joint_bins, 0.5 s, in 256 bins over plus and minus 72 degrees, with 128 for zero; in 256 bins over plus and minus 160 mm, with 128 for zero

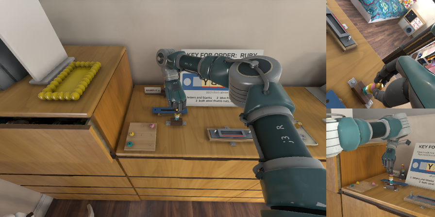R joints 98 11 -111 54 -58 113 23, 558 -66 108, 0 1 -100, -94 -33 0, 9, tips 15 35 124, 24 59 125, 6 59 125, -10 42 56, -22 42 51. Torso joints 854. Base. Head 0 46. Camera 136 -1 546, 70 0 -72, 0 -100 0

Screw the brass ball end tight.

129 155 131 148 155 83 214 0 128 128 128 128 128 128 128 128 128 128 128 128 128 128 128 128 128 128 128 128 128
